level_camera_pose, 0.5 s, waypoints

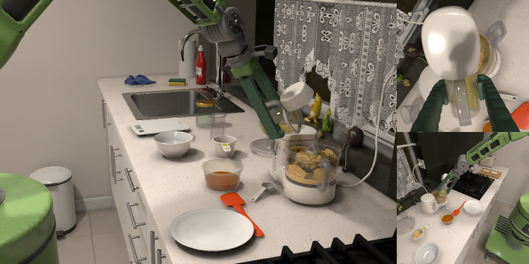R 214 365 1205, 49 83 27, -32 46 -83, 57. Camera 580, 0 31 95, 100 0 0
R553591551549583527468546417057

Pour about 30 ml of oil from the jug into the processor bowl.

R554592551534586537461549422045
